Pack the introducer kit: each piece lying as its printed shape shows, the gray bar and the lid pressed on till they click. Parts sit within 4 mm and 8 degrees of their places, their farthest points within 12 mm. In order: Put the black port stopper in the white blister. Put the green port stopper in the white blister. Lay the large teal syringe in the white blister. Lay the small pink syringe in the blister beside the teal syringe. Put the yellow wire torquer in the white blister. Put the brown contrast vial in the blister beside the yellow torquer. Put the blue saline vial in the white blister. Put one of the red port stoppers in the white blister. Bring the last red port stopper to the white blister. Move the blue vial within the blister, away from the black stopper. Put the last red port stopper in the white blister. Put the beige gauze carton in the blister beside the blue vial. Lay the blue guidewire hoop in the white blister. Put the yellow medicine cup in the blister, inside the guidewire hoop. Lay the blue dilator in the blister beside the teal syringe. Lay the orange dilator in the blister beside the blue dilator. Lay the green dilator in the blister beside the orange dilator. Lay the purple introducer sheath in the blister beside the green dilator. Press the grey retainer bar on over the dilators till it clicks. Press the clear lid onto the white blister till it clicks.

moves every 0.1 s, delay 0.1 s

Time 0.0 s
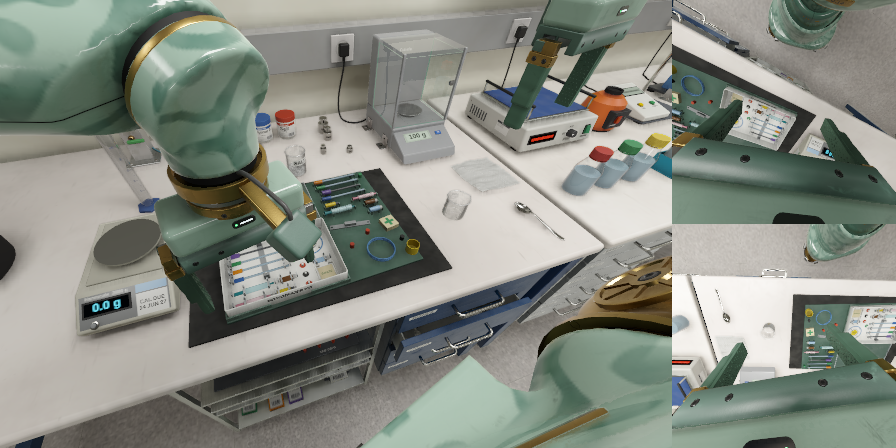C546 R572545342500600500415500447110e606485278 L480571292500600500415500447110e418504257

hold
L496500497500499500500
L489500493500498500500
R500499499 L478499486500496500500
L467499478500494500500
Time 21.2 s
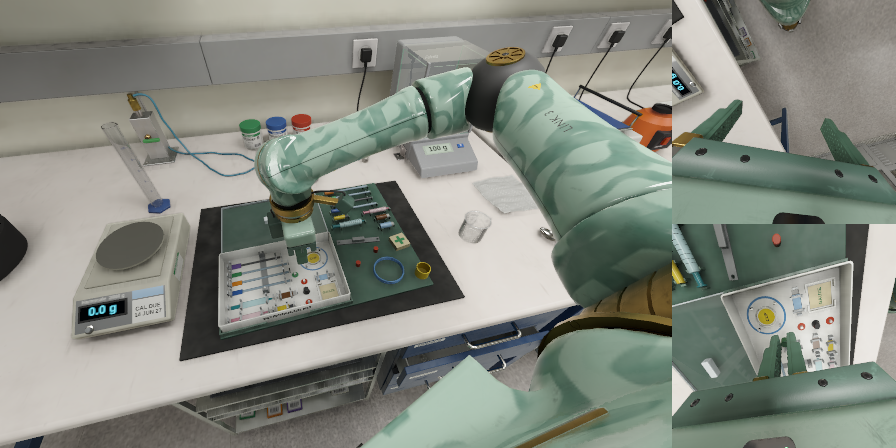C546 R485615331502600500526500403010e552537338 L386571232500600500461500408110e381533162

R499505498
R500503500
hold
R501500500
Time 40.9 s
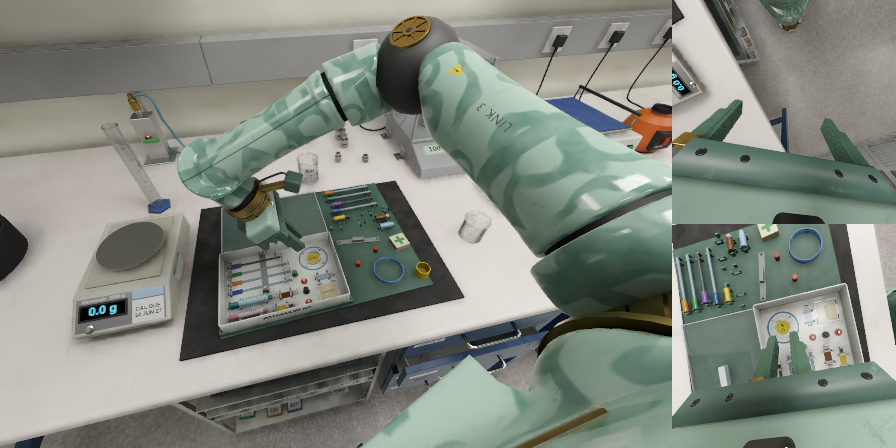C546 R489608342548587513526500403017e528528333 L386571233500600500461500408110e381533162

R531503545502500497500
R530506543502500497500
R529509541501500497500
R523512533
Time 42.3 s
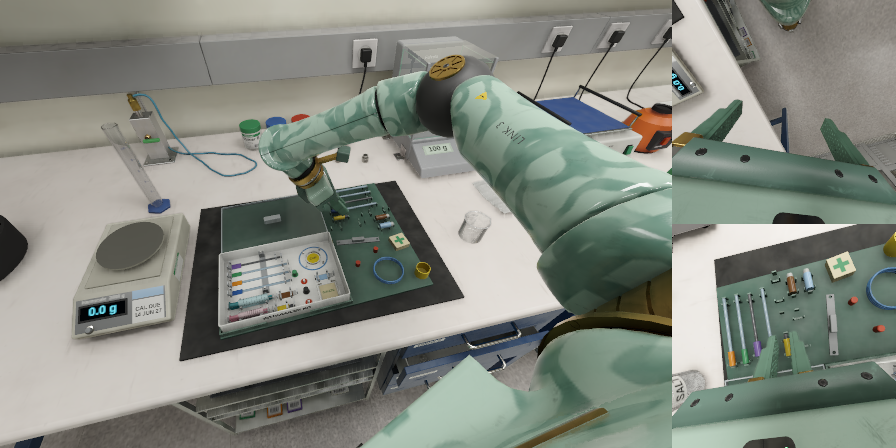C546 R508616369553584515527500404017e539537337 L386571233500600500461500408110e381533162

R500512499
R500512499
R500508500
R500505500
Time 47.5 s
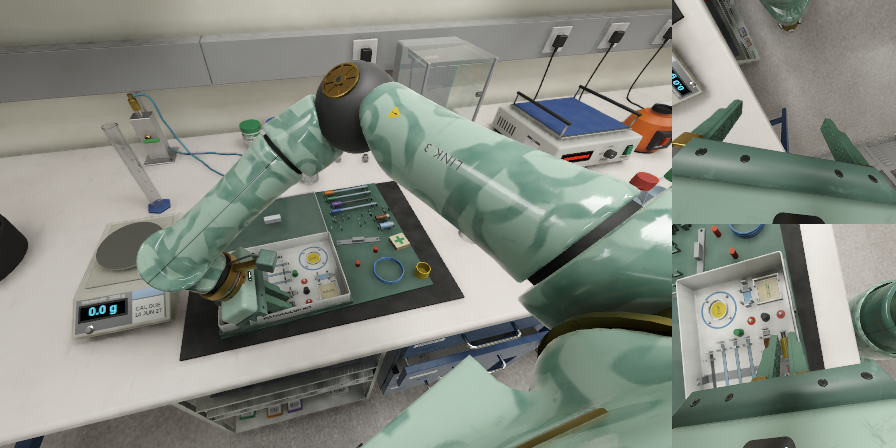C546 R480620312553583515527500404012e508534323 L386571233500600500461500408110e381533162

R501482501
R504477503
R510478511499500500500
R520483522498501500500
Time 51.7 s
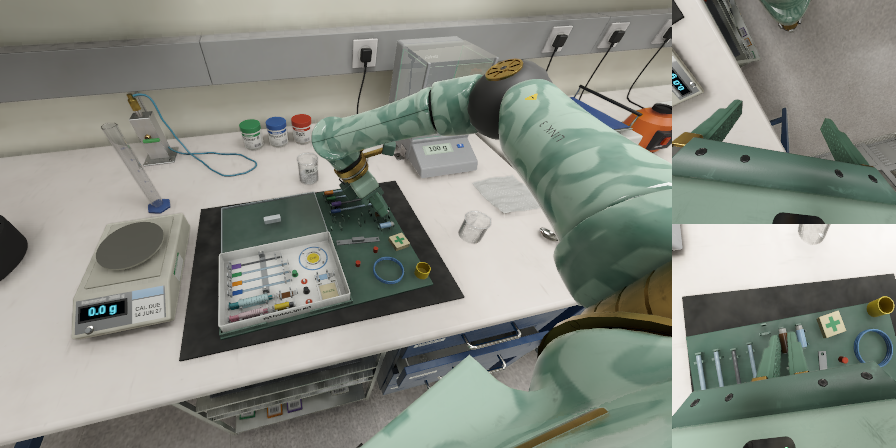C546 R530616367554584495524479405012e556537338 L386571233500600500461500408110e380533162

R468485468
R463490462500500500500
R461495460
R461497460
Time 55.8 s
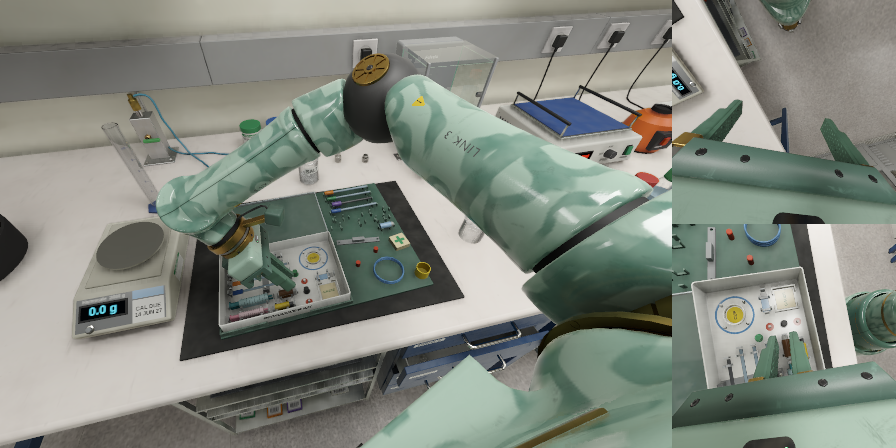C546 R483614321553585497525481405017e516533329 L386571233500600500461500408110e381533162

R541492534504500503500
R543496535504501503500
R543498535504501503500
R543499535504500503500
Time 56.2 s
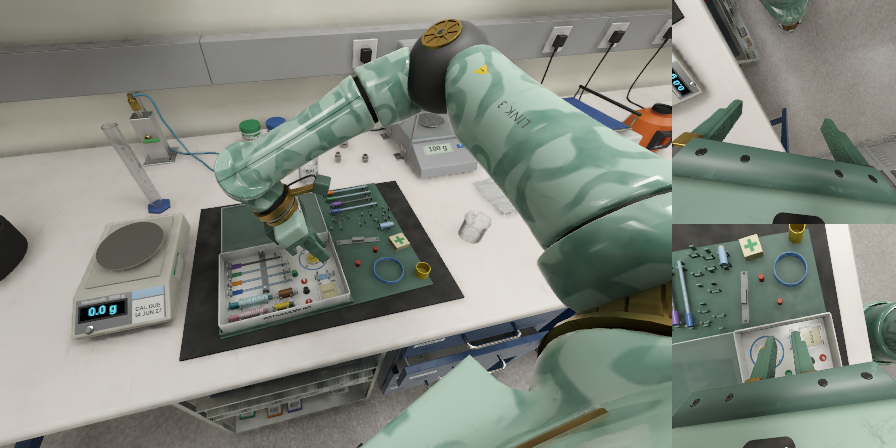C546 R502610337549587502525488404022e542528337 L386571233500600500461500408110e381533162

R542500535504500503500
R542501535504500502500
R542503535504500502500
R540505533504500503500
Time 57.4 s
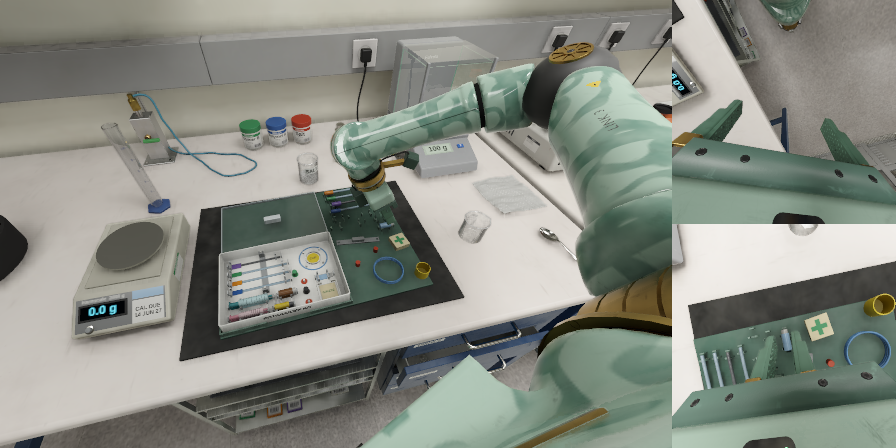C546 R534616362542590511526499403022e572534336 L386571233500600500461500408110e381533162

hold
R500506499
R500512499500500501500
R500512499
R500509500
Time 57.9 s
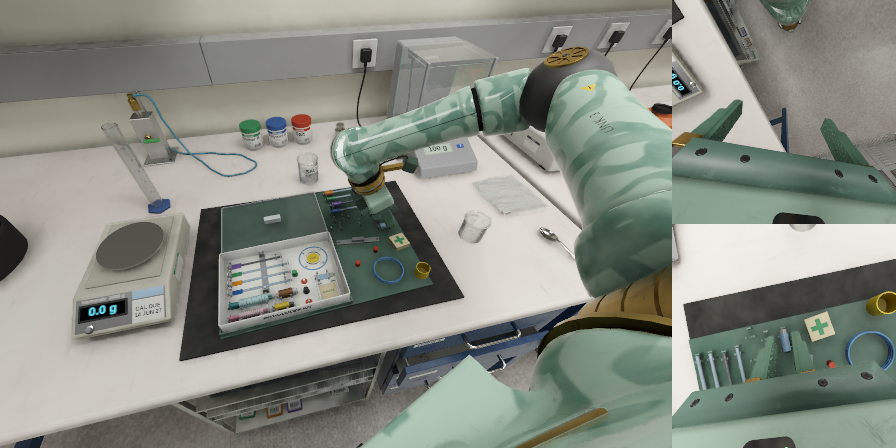C546 R534620362541590511526500403022e571537336 L386571233500600500461500408110e381533162

R500506500
R500503500
hold
hold
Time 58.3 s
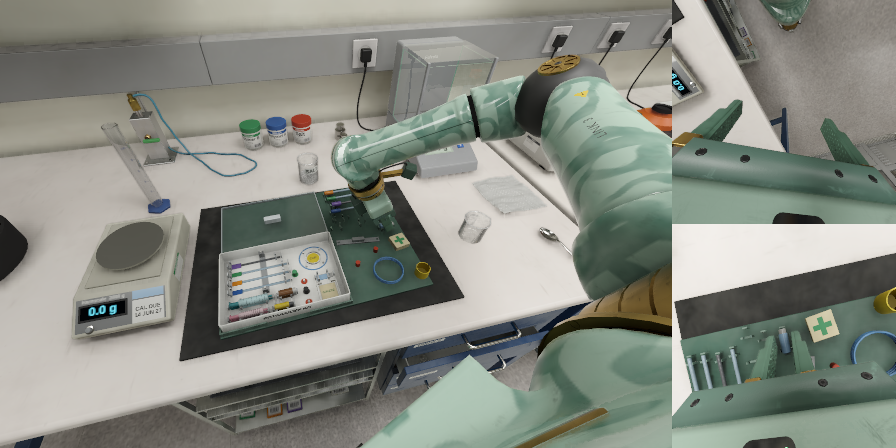C546 R534622362541590511526500403022e571538336 L386571233500600500461500408110e381533162

R500500499500500500487
hold
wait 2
R500499500500499500497
R501493500500499500497
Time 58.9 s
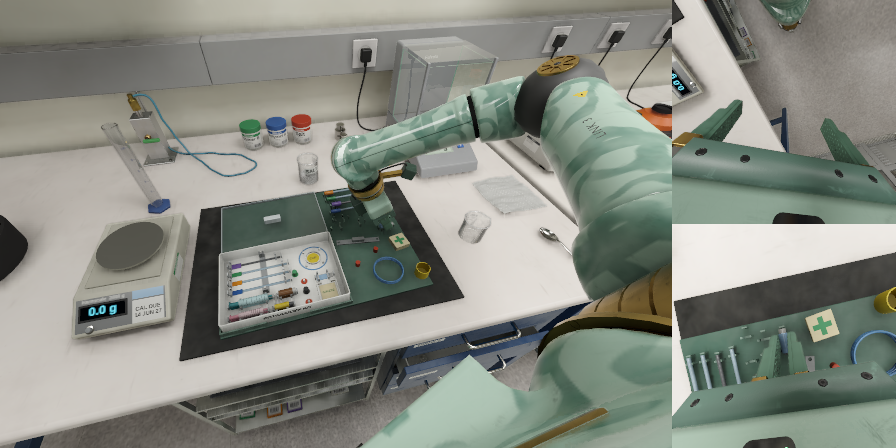C546 R534622362541590511526500403012e571538336 L386571233500600500461500408110e381533162

R500485499500500500497
R493477492500501500497
R485473485500500500497
R475477476500500500497
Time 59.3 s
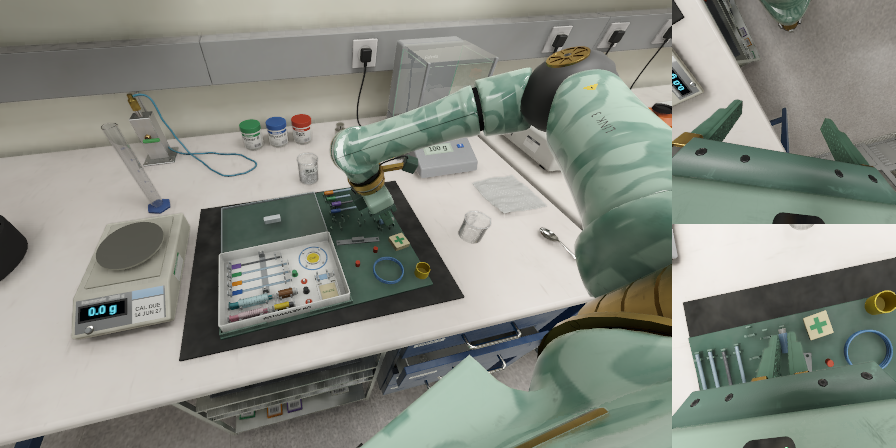C546 R531615360541591511526500403012e570533336 L386571233500600500461500408110e380533162

R468485469500500500497
R465492465500500500497
R464496464499500500497
R464500464499500500497
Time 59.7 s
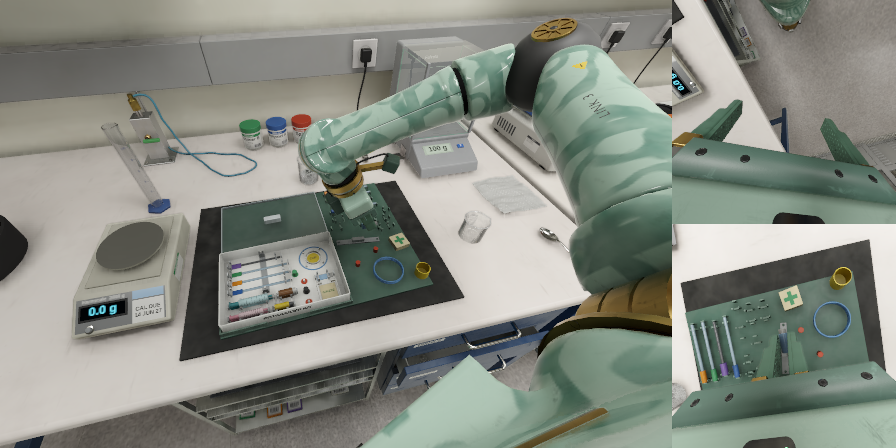C546 R519609349541590512526500404012e562529337 L386571233500600500461500408110e381533162

R464503465500500500497
R467507467500500500497
R471510471499501500504
R480513480
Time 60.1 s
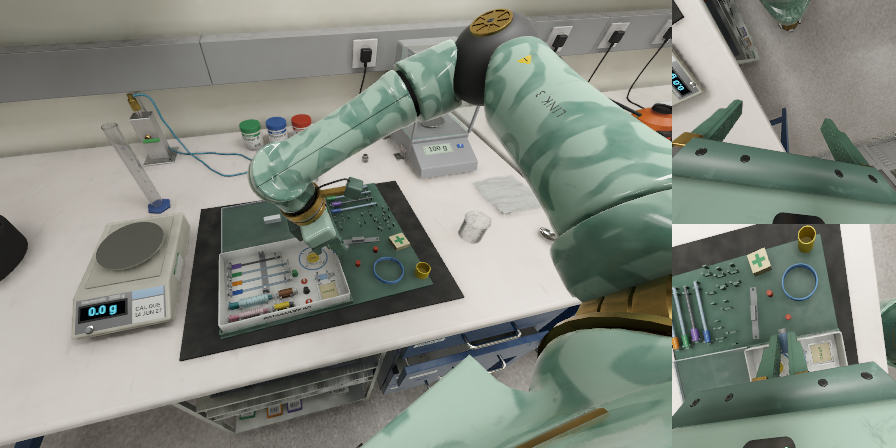C546 R502611332542590512526500404011e540528336 L386571233500600500461500408110e381533162

R489514489500500501500
R496510495
R499505499
R500503500
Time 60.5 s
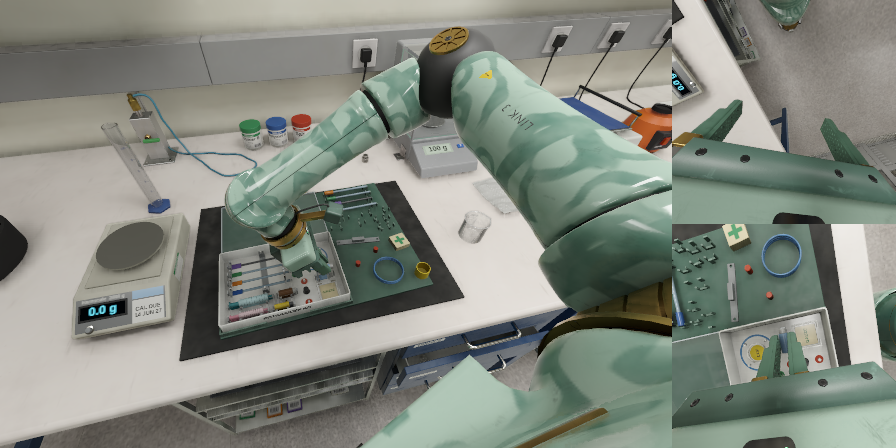C546 R498616328541590511526500403011e536531336 L386571233500600500461500408110e381533162

hold
hold
hold
hold
R500494500
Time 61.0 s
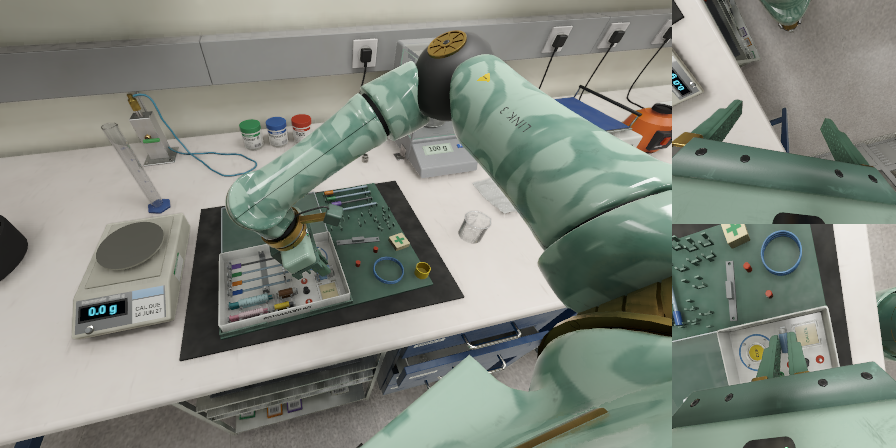C546 R498617328541590511526500403011e536531336 L386571233500600500461500408110e381533162

R499490500500500501500
R495492499498500506500
R491497498497499510500
R492502498497499510500
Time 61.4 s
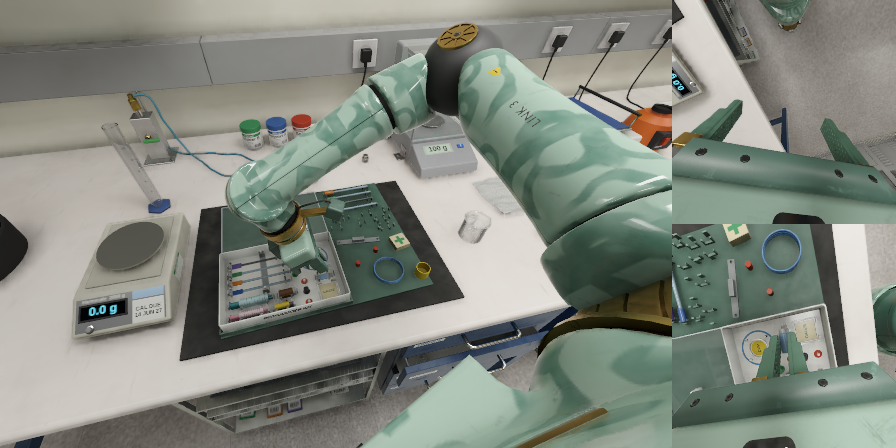C546 R495614328534594509527500404011e540530337 L386571233500600500461500408110e381533162

R493504498498500508500
R496503499499500505500
R499502499
R500502499
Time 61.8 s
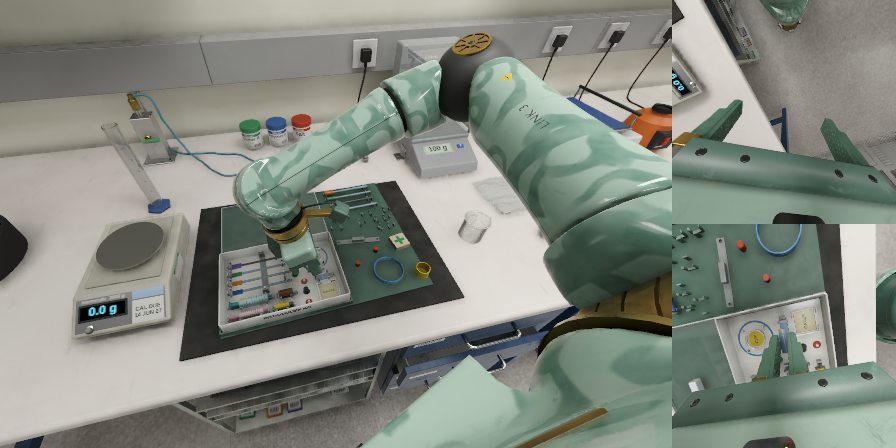C546 R493615327526596508527500404011e543532337 L386571233500600500461500408110e381533162

hold
hold
hold
R500505500
R500510499500501499500
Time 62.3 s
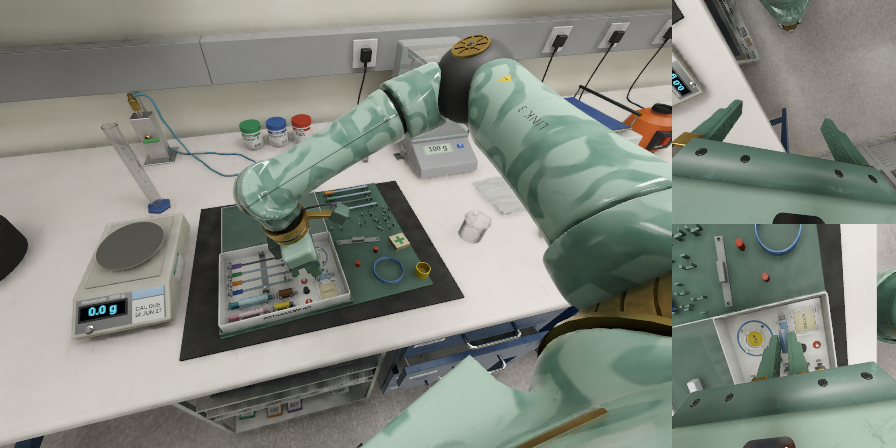C546 R493616327526596508527500404011e542533337 L386571233500600500461500408110e381533162

R500510499
R500506500
R501504500
R501503500
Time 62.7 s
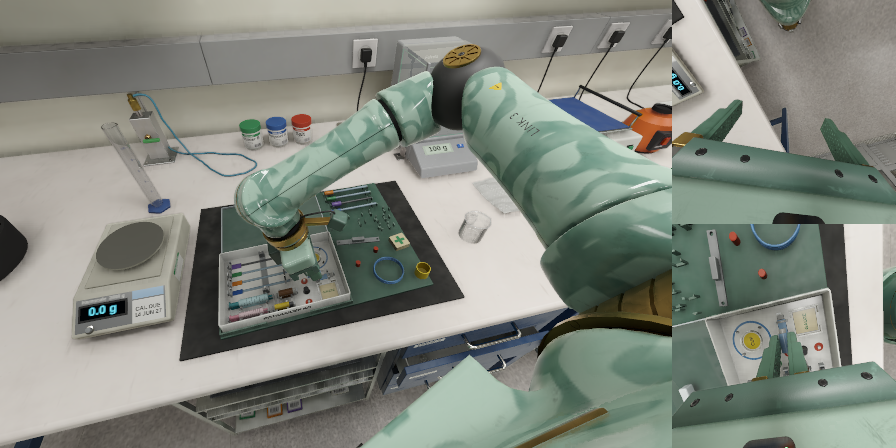C546 R493620327527596507526500403011e541535337 L386571233500600500461500408110e381533162

hold
hold
R500500500
hold
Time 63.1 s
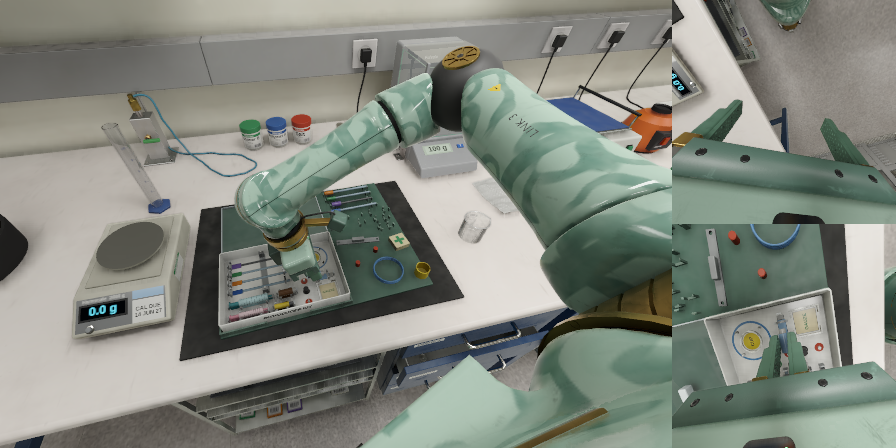C546 R493620327527596507526500403011e541535337 L386571233500600500461500408110e381533162

hold
hold
R500500500500500500510
R500500500500500500505
hold
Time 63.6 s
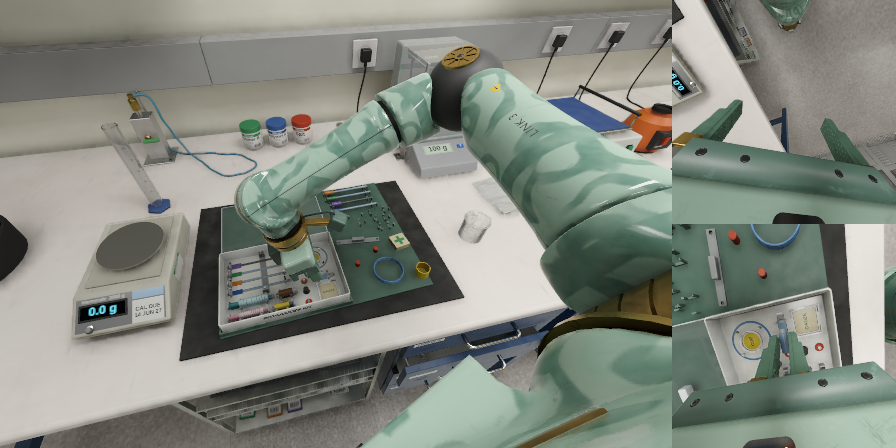C546 R493620327527596507526500403022e541536337 L386571233500600500461500408110e381533162

hold
R501499500
R502495500
R504489501500501501500
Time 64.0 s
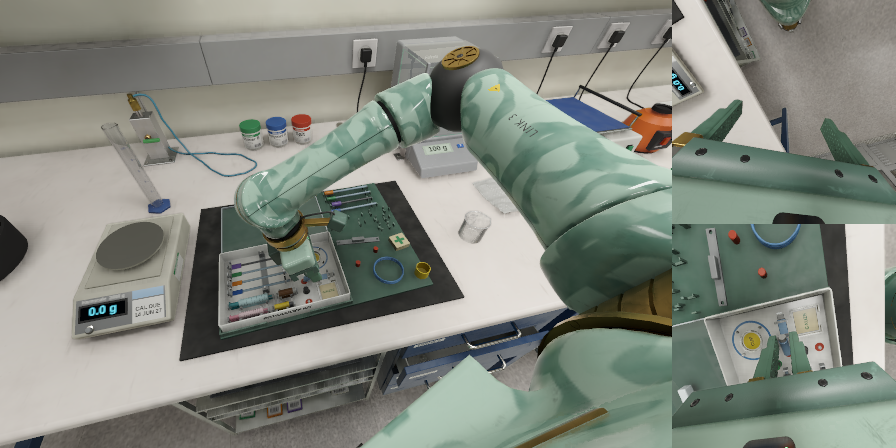C546 R493620327527596507526500403016e541536337 L386571233500600500461500408110e381533162

R513486506500506504503
R523487513500511506500
R530492517500514507500
R533496519500516508500
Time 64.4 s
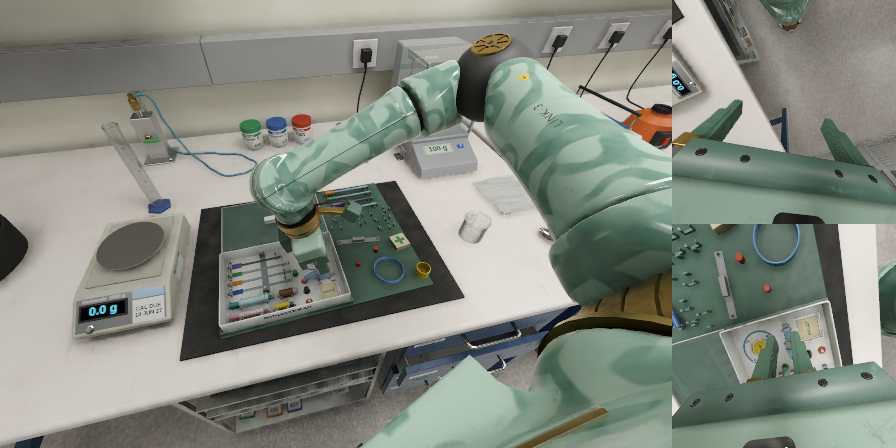C546 R500615331522598505515501401019e556532338 L386571233500600500461500408110e381533162

R534499519500516508500
R534501519500516508500
R533502518500516508500
R531504517500515508500
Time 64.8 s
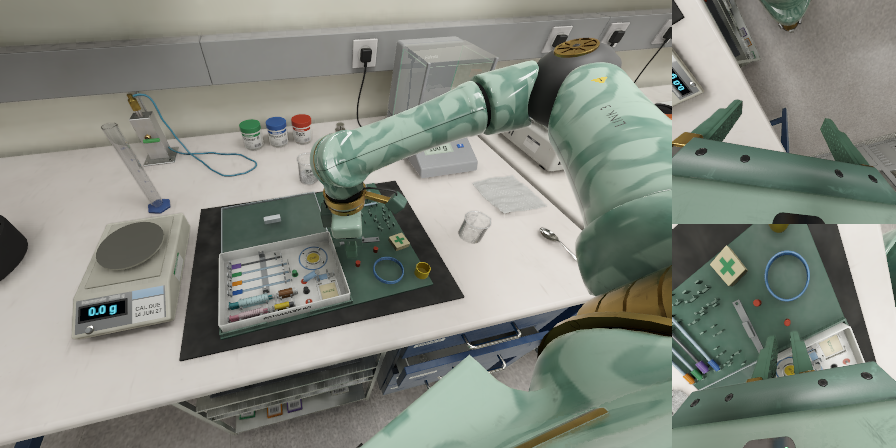C546 R515615339510600501490502400019e579535334 L386571233500600500461500408110e381533162

R524506514500512506500
R516507510500508504500
R508506505500504502500
R503504501
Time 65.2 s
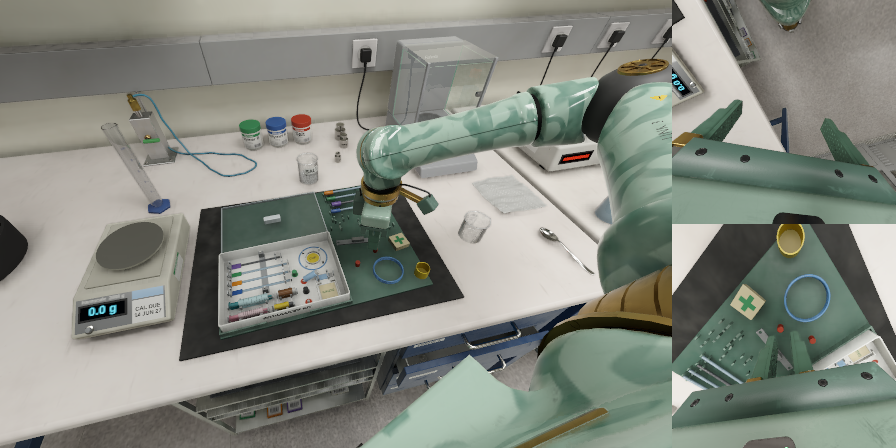C546 R524617344501600500475500403019e589537330 L386571233500600500461500408110e381533162

R501502500
hold
hold
R500500499500505500500
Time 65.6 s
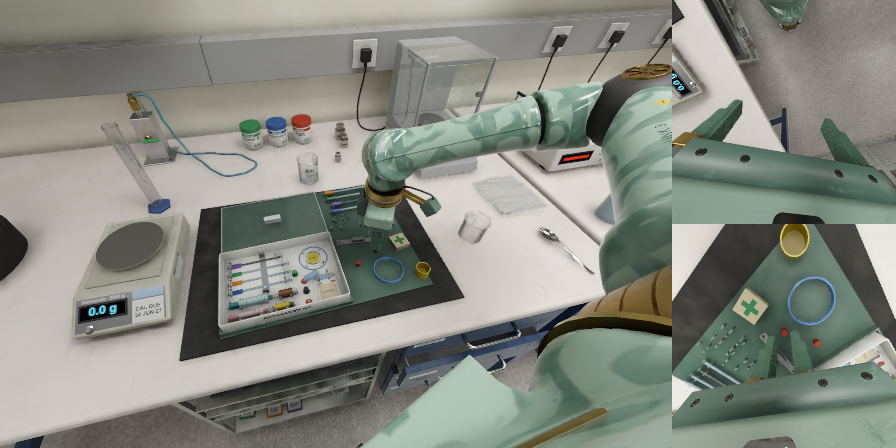C546 R525618344501600500474500403019e590538329 L386571233500600500461500408110e381533162

R500501499500510500500
R501501499500512500500
R501500499500511500500
R501500500500511500500
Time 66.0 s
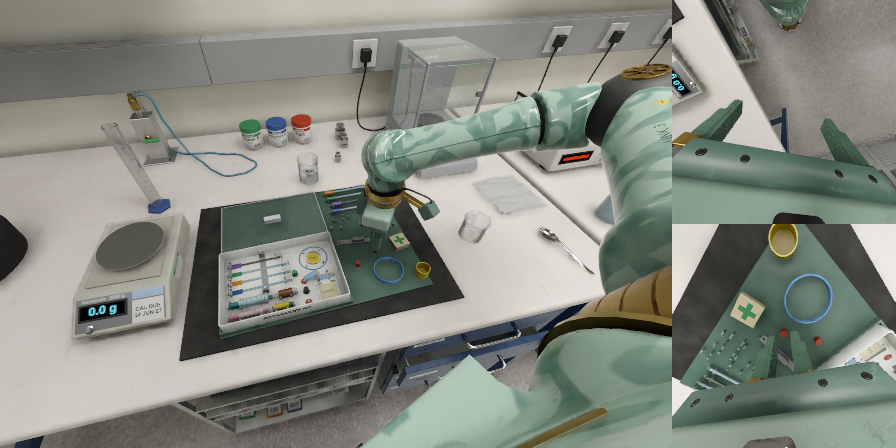C546 R525619344501600499461500408019e590538329 L386571233500600500461500408110e381533162

R501501500500511500500
R501507499500507500500
R500511499
R500511500
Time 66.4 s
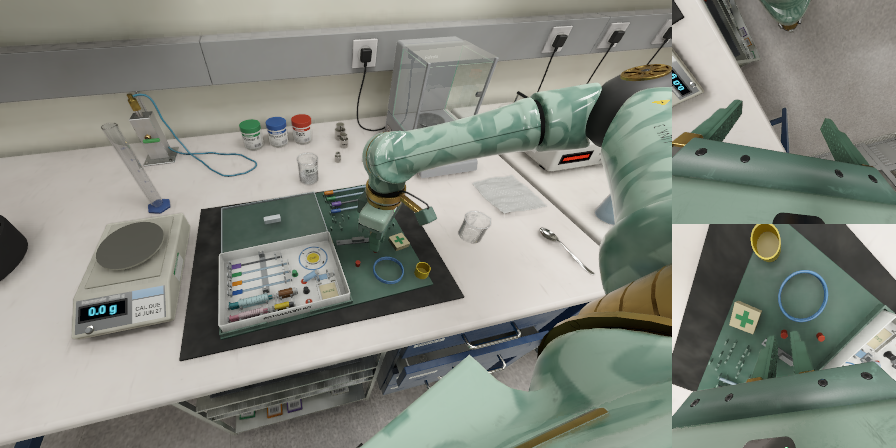C546 R525621344501600499450500414019e589539330 L386571233500600500461500408110e381533162

R500508500
R500504500
hold
hold
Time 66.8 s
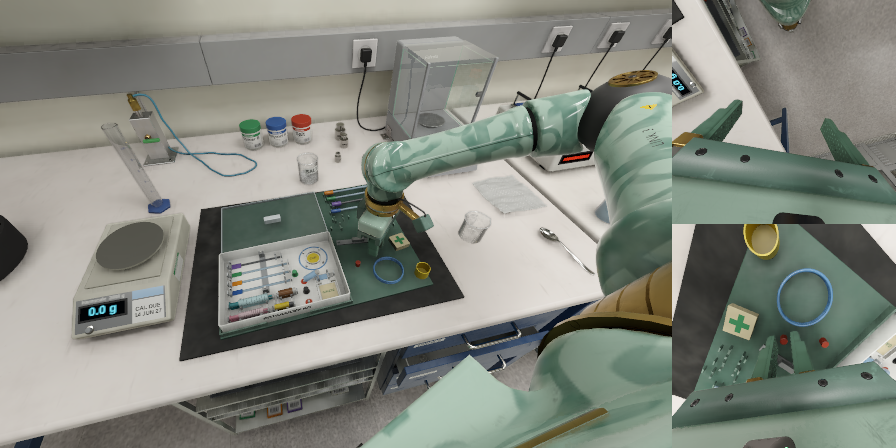C546 R525624344501600499450500413019e589540330 L386571233500600500461500408110e381533162

R501499499500500500488
hold
hold
R500500500
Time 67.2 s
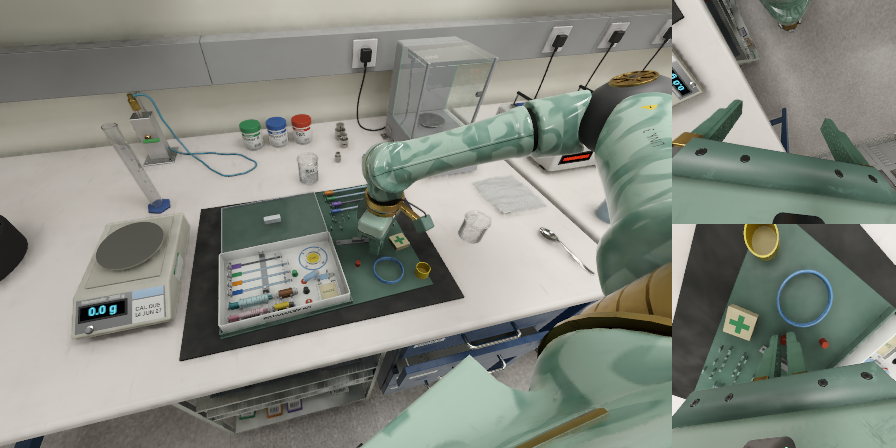C546 R525624344501600499450500413010e589540330 L386571233500600500461500408110e381533162

R500499500
R500492500
R498484497501501500500
R488478489501505500500
R476477479500510500500e482485508
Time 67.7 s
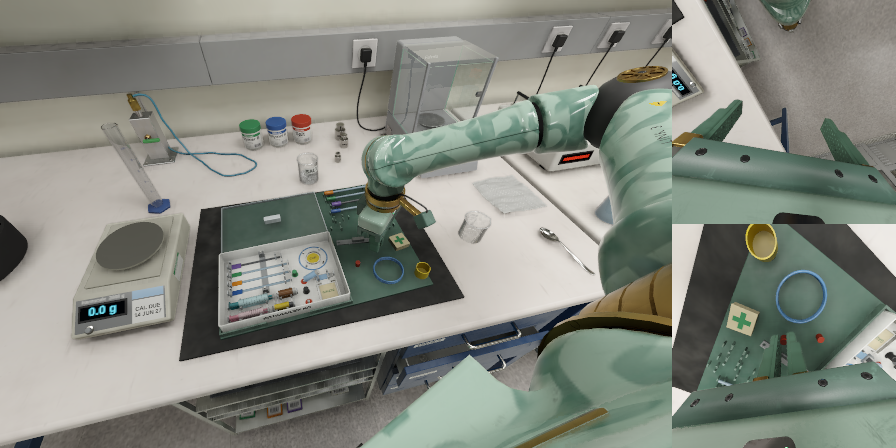C546 R523618342501600500447501415010e588538330 L386571233500600500461500408110e380533162

R467482471500514500500
R463490466500516500500
R460496464499517500500
R460499464499518500500
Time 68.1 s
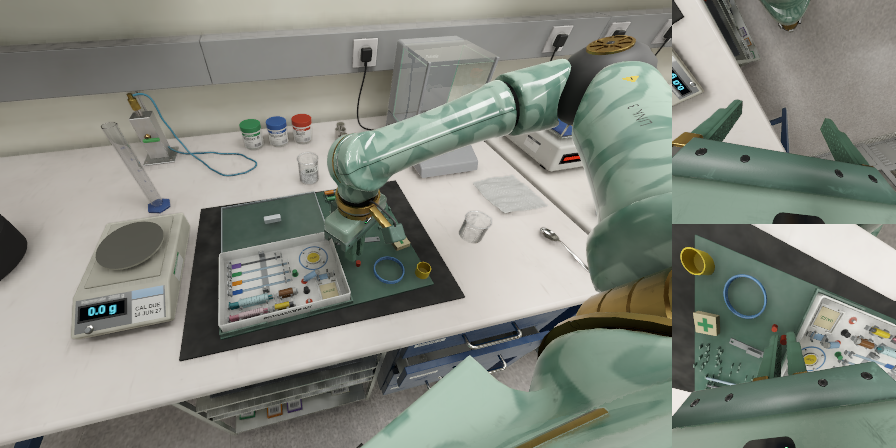C546 R507612328501600500429501430010e573531335 L386571232500600500461500408110e381533162

R462500465500517501500
R464501468500515501500
R473504476500512501500
R483506484499508501500
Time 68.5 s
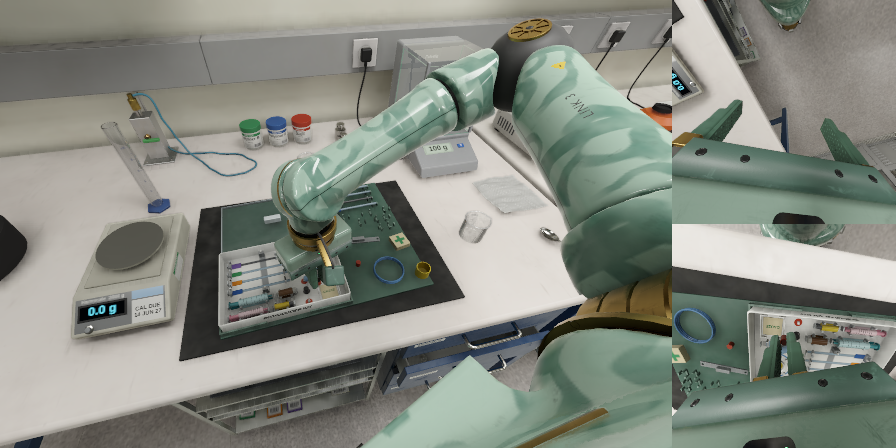C546 R492613316502600501415502447010e553529338 L386571232500600500461500408110e381533162

R492506492499504501500
R498504498
R500502500
R500501500
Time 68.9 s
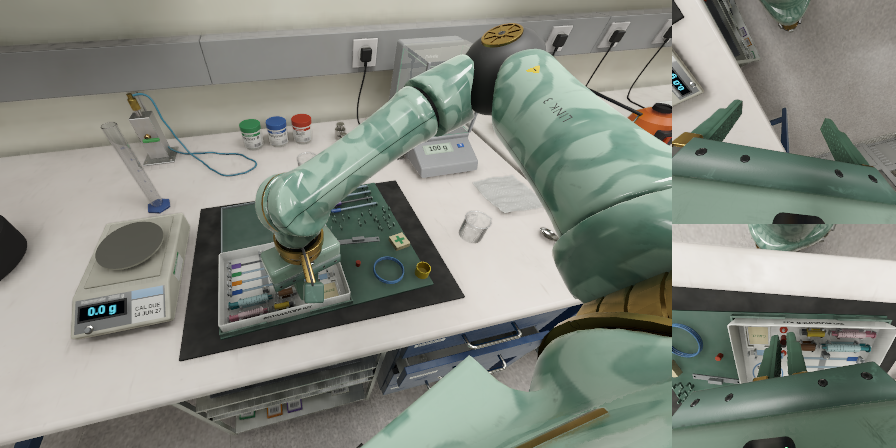C546 R490615314501600500413501450010e550531338 L386571232500600500461500408110e381533162

hold
hold
hold
R501507500
R501514500
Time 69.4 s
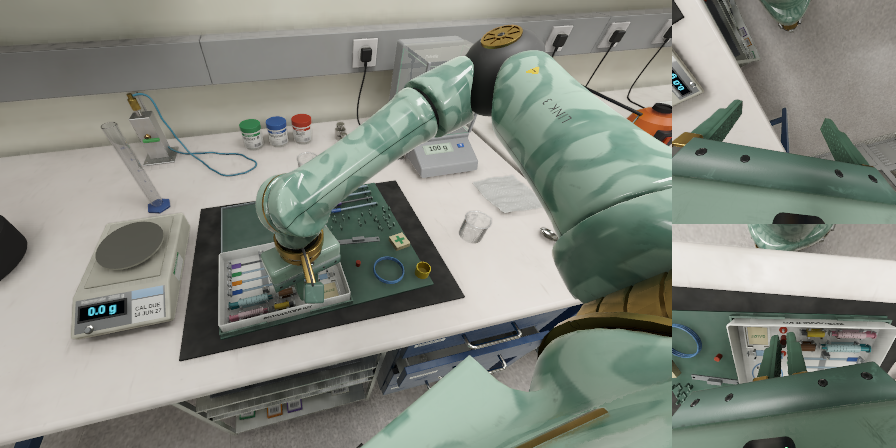C546 R490617314501600500413501450010e550532338 L386571232500600500461500408110e381533162

R501514500
R501510500
R501506500
R500504499
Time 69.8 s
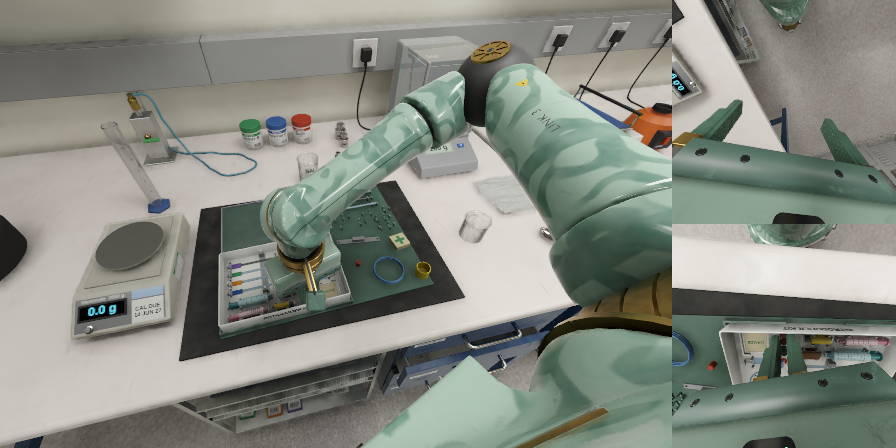C546 R490621314501600500413501450010e550535338 L386571232500600500461500408110e381533162

R500503500
R500502500
hold
hold
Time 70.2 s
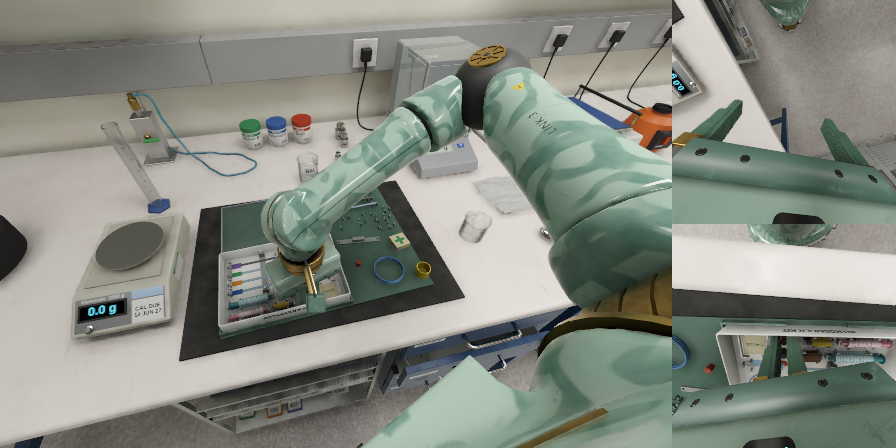C546 R490623314501600500413501450010e549536338 L386571232500600500461500408110e381533162

hold
R501500500501500499504
hold
R500500500500500500500
hold
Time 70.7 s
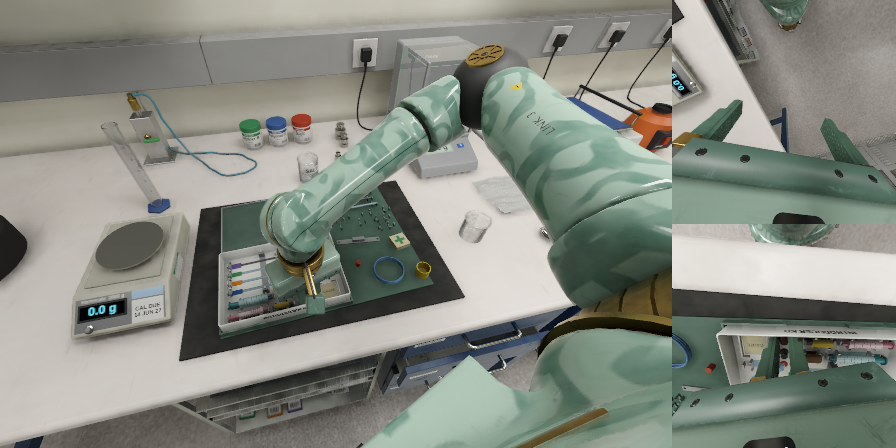C546 R490623314502600501413502450014e549535338 L386571232500600500461500408110e381533162

R500496499
R500489499
R501483500
R503481501500499500500
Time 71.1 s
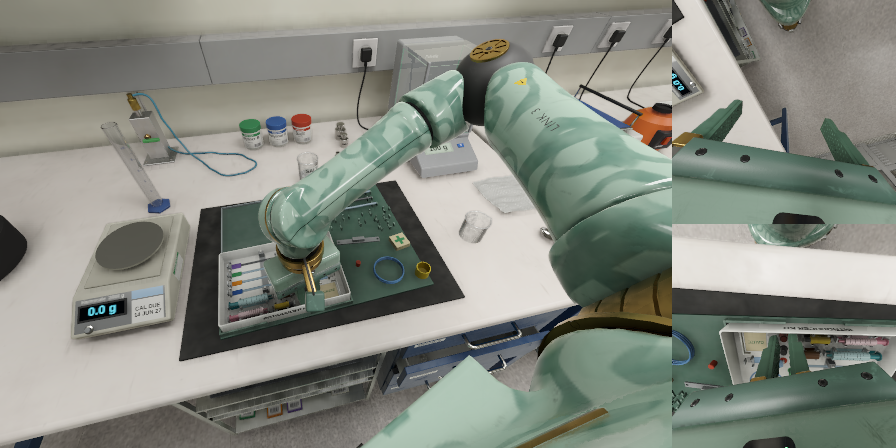C546 R490619314501600501413501450014e550533338 L386571232500600500461500408110e381533162

R509484507500497500505
R519489516500494500500
R528494524500492500500
R535497530500490499500
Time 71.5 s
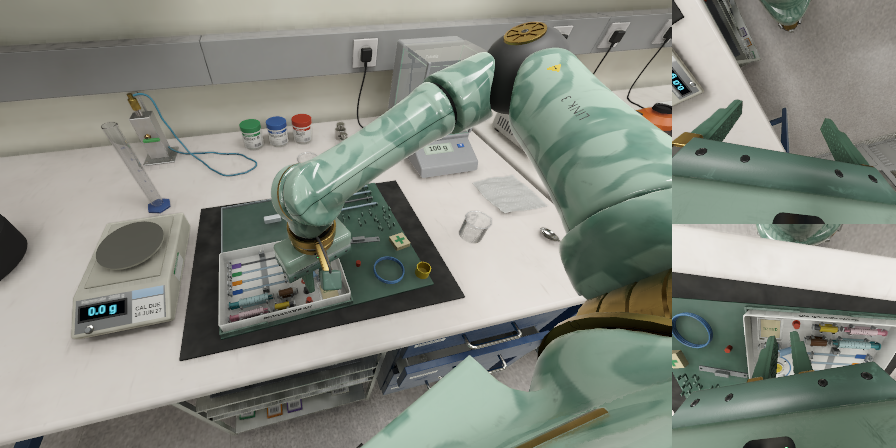C546 R498613320501600501418501443019e561530337 L386571232500600500461500408110e381533162

R537499532500489499500
R535500531500489500500
R529504525500491500500
R520508516501494499500
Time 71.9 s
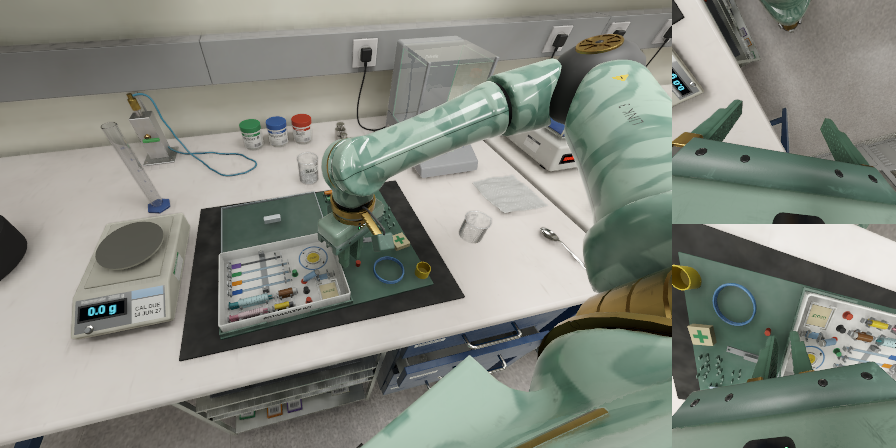C546 R512614333501600500427500431019e579533334 L386571232500600500461500408110e381533162

R510509509501497499500
R503507503
hold
R500501500
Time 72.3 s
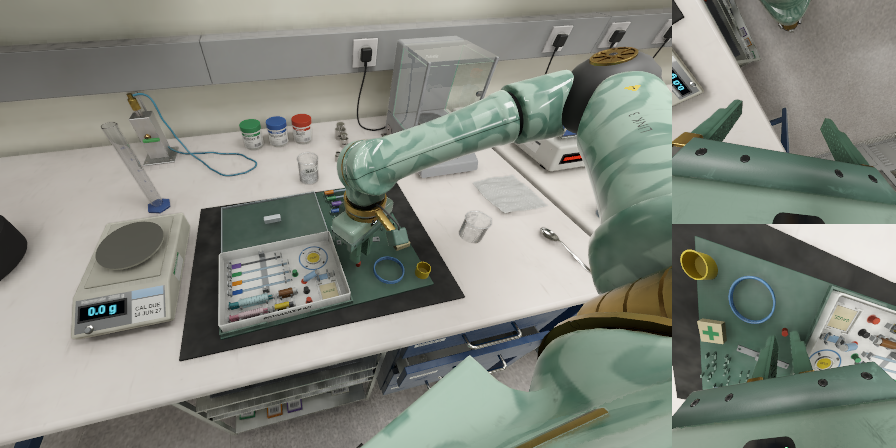C546 R515617335501600500429501429019e581535333 L386571232500600500461500408110e381533162

hold
hold
hold
R500506499
R499512499499500500500
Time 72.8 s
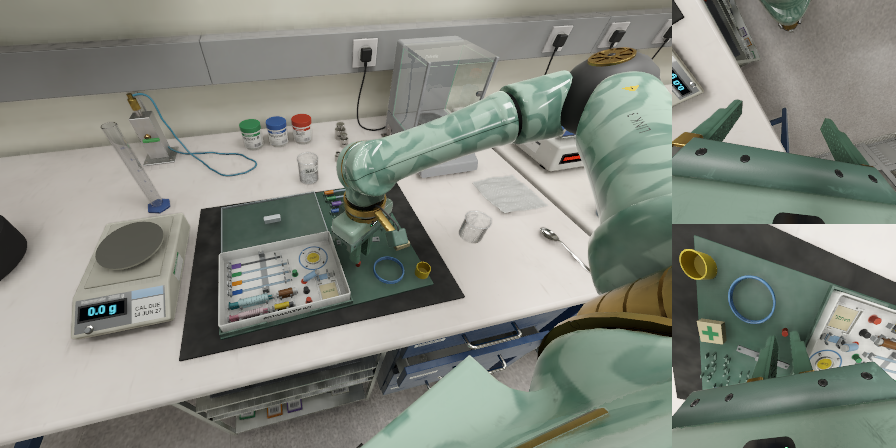C546 R515618335501600501429502429019e581536333 L386571232500600500461500408110e381533162

R500512499
R500509500
R500506499
R500503499
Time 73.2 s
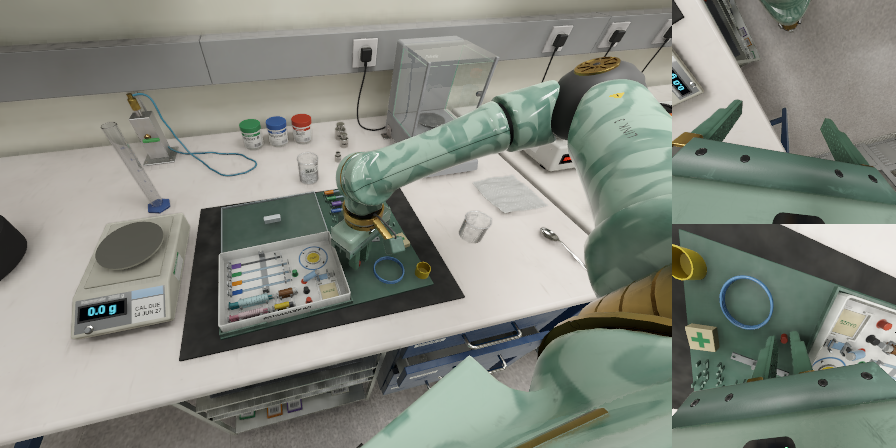C546 R515623335502600500429501429019e579538334 L386571232500600500461500408110e381533162

R500502500
hold
hold
R501499500500500501489
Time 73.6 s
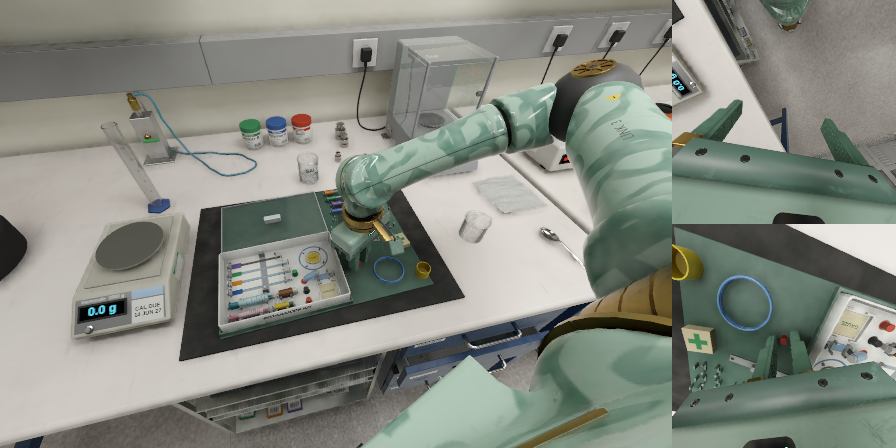C546 R515623335502600500429501429019e579538334 L386571232500600500461500408110e381533162

hold
hold
hold
R500498499
R500492499500500500497
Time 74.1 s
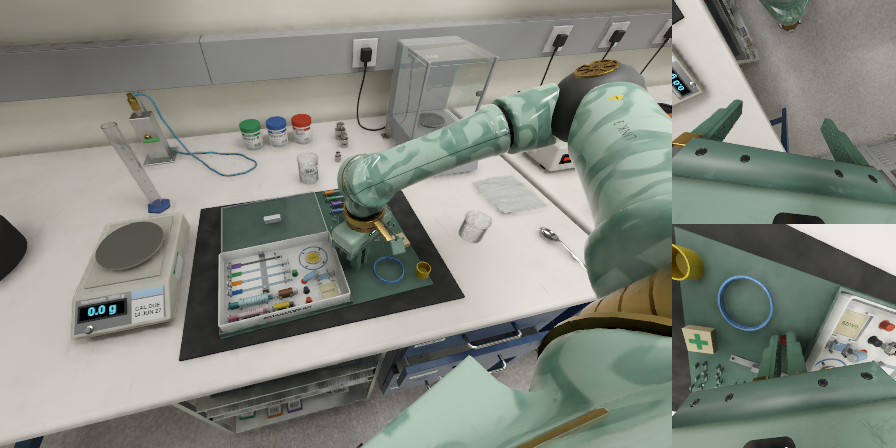C546 R515623335501600500429500429010e580538334 L386571232500600500461500408110e381533162

R498483499500501500504
R489473496500503500500
R478468492500506499500e479477505
R465476487500509499500
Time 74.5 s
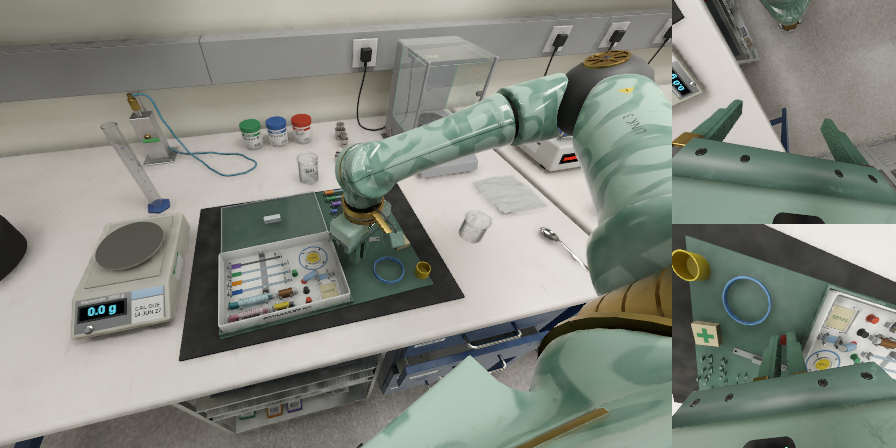C546 R513616334500600500428500431010e579535334 L386571232500600500461500408110e380533162

R455488483500512500500
R453501482500513501500
R457510483500511501500
R471516489500507501500
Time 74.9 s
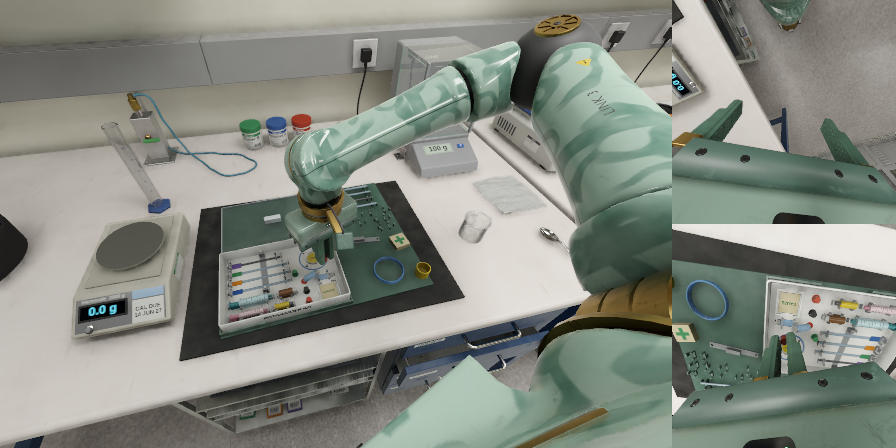C546 R495611328502600500417501444010e560528337 L386571232500600500461500408110e381533162

R486518494500504501500
R496513498
R500507500
hold
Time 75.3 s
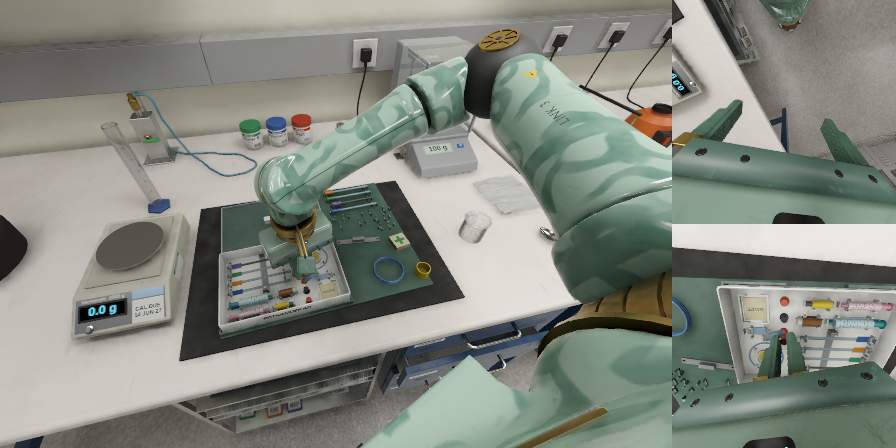C546 R487617325501600500413501450010e550532338 L386571232500600500461500408110e381533162

R500501500
hold
hold
hold
R501505500
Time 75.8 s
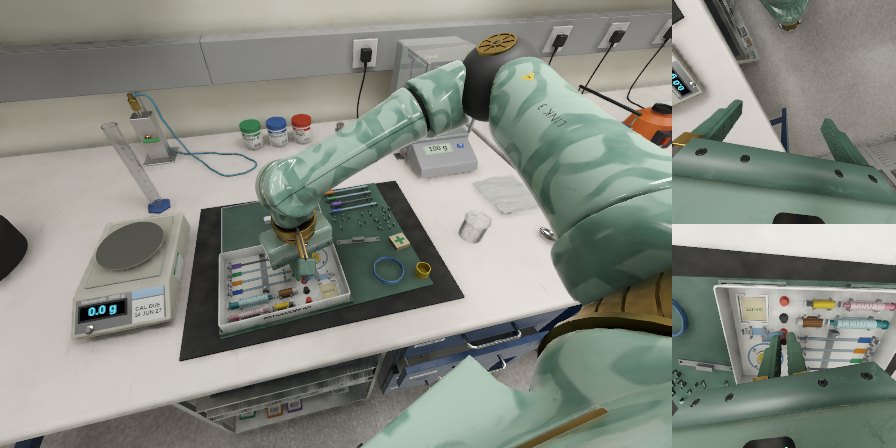C546 R487618325501600500413501450010e550533338 L386571232500600500461500408110e381533162

R501510500
R501509500
R502510500
R502511501
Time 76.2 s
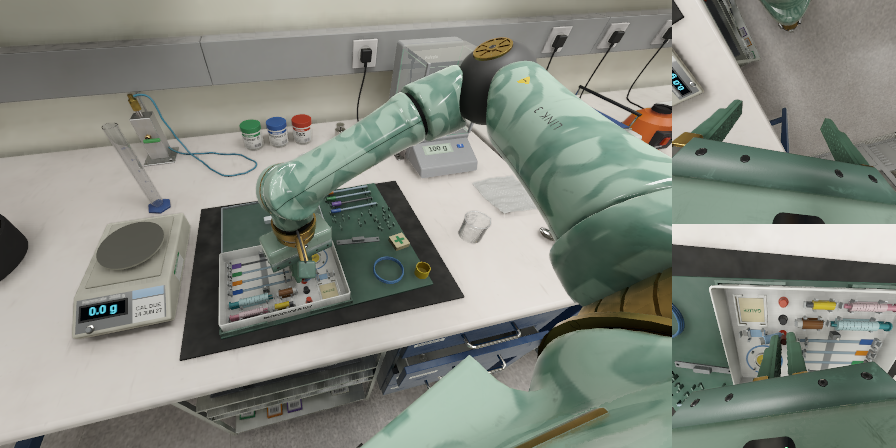C546 R486620326501600501413501450010e550534339 L386571233500600500461500408110e381533163

R503511501
R503511501
hold
hold
